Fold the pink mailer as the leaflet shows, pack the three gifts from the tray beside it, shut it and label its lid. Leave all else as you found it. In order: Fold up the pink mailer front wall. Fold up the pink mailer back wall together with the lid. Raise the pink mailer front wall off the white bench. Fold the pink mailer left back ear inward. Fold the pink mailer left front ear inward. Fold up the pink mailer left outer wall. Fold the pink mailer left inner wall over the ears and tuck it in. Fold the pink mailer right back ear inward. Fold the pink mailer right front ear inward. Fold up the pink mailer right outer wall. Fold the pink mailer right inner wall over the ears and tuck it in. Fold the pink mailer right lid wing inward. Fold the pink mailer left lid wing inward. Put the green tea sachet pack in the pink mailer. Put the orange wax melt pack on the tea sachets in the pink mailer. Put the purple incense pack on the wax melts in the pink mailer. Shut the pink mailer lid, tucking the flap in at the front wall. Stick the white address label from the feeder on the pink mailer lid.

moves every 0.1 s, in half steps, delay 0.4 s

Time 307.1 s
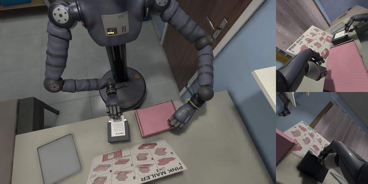C567 R479713297518549415510413452000t515540624i521553625m503554626r488551622l472550610e397677332 L554698289479596482572528564025t515473625i521434625m504433625r488432621l473430609e598660389

R500496500
R499488502
R499478502
R498466506
R498454518
R497446527t501513495i499490496r500499500l500499500e486502507
R497440534e480508516
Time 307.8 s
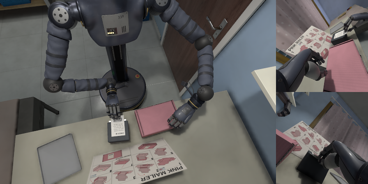C567 R479711296517550415510413451000t515541624i521552625m503552625r488551621l472550610e396676331 L555698289479596482572528564025t515473625i521434625m504433625r488432621l473430609e599660389

R498436539e482516524
R512434541e495526530
R528440535498498499500e516528520
R554460516499496497500e545520500
R578482498499494497500e565516487
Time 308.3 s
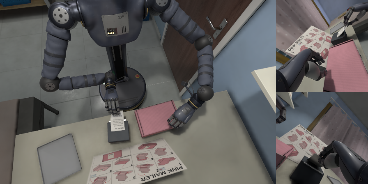C567 R479696304517551416510414450000t515541623i521552625m504552625r488548621l472549610e392677334 L554698289479596482572528564025t515473625i521434625m504433625r488432621l473430609e599660389

R588496485499492497500e572512484
R589502484501492498500e571510486
R587502483501492498500e569506489
R586502484501492498500e568502491
R586502484502492497500e568500494
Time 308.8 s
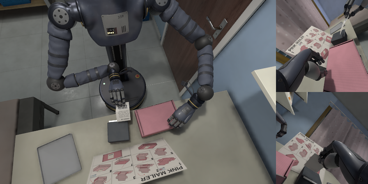C567 R492687308521550416511413451000t515541623i521552625m504552625r488548621l472549610e404682334 L555698289479596482572528564025t515473625i521434625m504433625r488432621l473430609e599660389

R587502483502492497500e567498496
R587502483501492498500e567496496
R584502485499492497500e565494499
R568500487499494497500e552494500
R547500490501494498500
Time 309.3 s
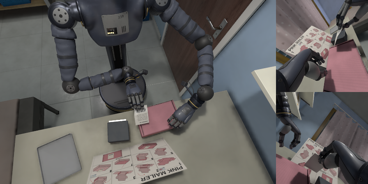C567 R519688302528551419512414451000t515541623i521552625m504552625r488548621l472549610e423683333 L555698289479596482572528564025t515473625i521434625m504433625r488432621l473430609e599659389

R522500495
R506500499
Rt500512495i499489495m501496498
hold
hold
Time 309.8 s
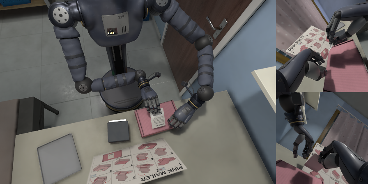C567 R534688299533550420514414451000t515541623i521552625m504552625r488548621l472549610e436682333 L555698289479596482572528564025t515473625i521434625m504433625r488432621l473430609e599660389

R499506502
R499512502
R497520501
R499524502
R496528502
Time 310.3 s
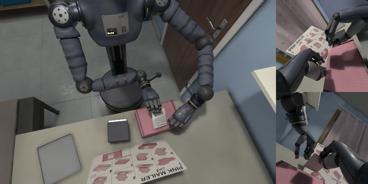C567 R535688299533550420514414451000t515541623i520551625m504552625r488548621l472549610e436682333 L555698289479596482572528564025t515473625i521434625m504433625r488432621l473430609e599660389

R497528505
R495530511
R495530518e499506509 L497500498
R494530520 L484500495
R494530517 L466500490
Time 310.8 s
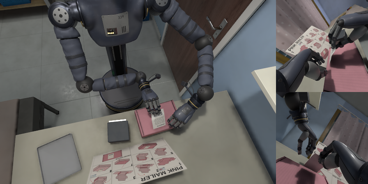C567 R534695300533550420514414451000t515541623i520551625m504552625r488548621l472549610e435684335 L555698289479596482572528564025t515473625i521434625m504433625r488432621l473430609e599660389

R495532516 L446500484500498500500
R496530514 L430502479e482504469
R496526509 L428510480e478506464
R498518506 L436520480
R501508503 L458534487
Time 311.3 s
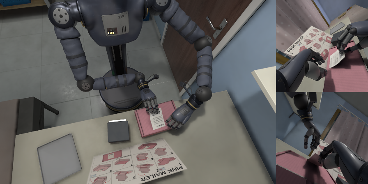C567 R533703305533550420514414451000t515541623i520551625m504552625r488548621l472549610e435687338 L548698287479596482572528564025t515473625i521434625m504433625r488432621l473430609e597661386

L480546494
L493542500
L498530499
L500522500
L500520500
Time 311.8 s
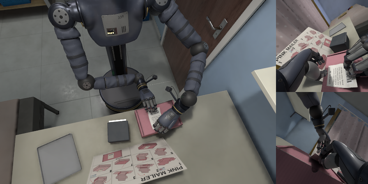C567 R532707306533550420514414451000t515541623i520551625m504552625r488549621l472549610e435688340 L534705283480596482572527564025t515473625i521434625m504433625r488432621l473430609e591664379

L501522503t500501500
R500502500 L500524500
Ri500490496r500498499 L500524500
Lt499505501
Lt498507501
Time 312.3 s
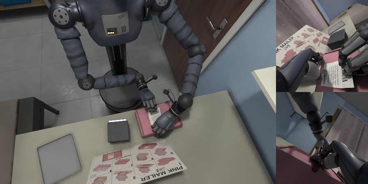C567 R532707306533550420514414451000t515541623i520551625m504552625r488549621l472549610e435688340 L534709283479596481571528564023t515471624i521434625m504433625r488432621l473430609e589666380

Lt498509502
Rt500509497i499493497m500497499
R501498498t500503499i500498499m500499500r500499500 Lt497510503
Rt500499500i500501500m500501500r500501500l500501500 Lt497511503
R502498497t500498500i500502500m500502500r500503500l500503500 Lt497512503
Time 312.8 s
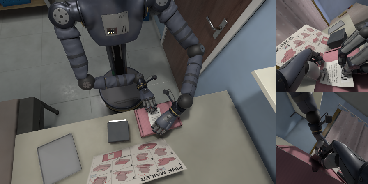C567 R532708306533550420514414451000t515541623i521551625m504552625r488548621l472549610e435688340 L534710283480596481571528564020t516468623i521434625m504433625r488432621l473430609e589667380

R500498496t500497500i500503500m500504500r500504500l500504500 Lt497513502
R502496494t500496500i500505500m500505500r500505500l500505500 Lt497513502
R502496494t500486500i500513500m500511499r500516501l500519500 Lt496514502
R502496494t501478500i500518500m500516500r500520501l500521500
R502496494t501478499l501513500 Lt496515502
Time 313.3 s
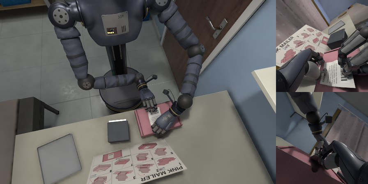C567 R532707306533550420514414451001t514538624i521554625m504555625r488551621l472551610e435688340 L534710283479596481571528564021t516469624i521434625m504433625r488432621l473430609e589667379

Rt501484499m500508501r500509500l501508499
R501498498m500503500 Lt496516502
R503496499
Rt500495500 Lt496516502
R503498499t500498500 Lt496517502
